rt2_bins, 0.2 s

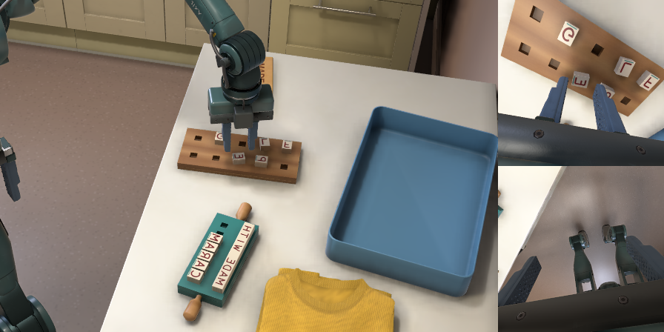R 413 57 325, 0 0 -100, 0 -100 0, 110. L 300 576 62, 0 0 -100, 49 87 0, 33. Camera 1152 -94 1120, -54 44 -72, 60 80 4

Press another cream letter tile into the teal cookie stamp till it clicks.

0 128 128 128 128 128 128 0 128 128 117 128 128 124 177
